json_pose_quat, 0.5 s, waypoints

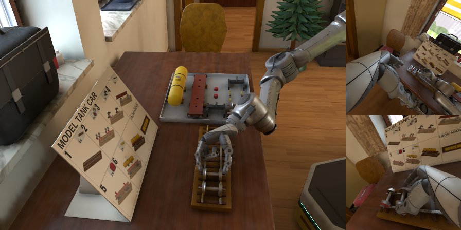R 845 147 63, 31 77 -56, 92 -39 -3, 36, tips 12 13 134, 17 84 136, 7 48 68, -11 47 60. L 532 351 291, 31 -76 -57, -88 -45 12, 104, tips 9 10 133, 25 -112 135, 6 -113 135, -11 -113 131. Base. Camera 1066 740 707, -15 -80 -58, -97 22 -5
{"right": {"position": [0.845, 0.147, 0.063], "rotation": [0.271, -0.738, -0.484, -0.385], "gripper": 0.036, "thumb": [0.012, 0.013, 0.134], "index": [0.017, 0.084, 0.136], "middle": [0.007, 0.048, 0.068], "ring": [-0.011, 0.047, 0.060]}, "left": {"position": [0.532, 0.351, 0.291], "rotation": [0.287, 0.771, -0.436, 0.365], "gripper": 0.104, "thumb": [0.009, 0.010, 0.133], "index": [0.025, -0.112, 0.135], "middle": [0.006, -0.113, 0.135], "ring": [-0.011, -0.113, 0.131]}, "base": [0.000, 0.000, 0.000]}

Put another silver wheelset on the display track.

{"right": {"position": [0.839, 0.138, 0.095], "gripper": 0.044, "thumb": [0.012, 0.010, 0.134], "index": [0.017, 0.091, 0.136], "middle": [0.007, 0.047, 0.074], "ring": [-0.011, 0.045, 0.065]}}
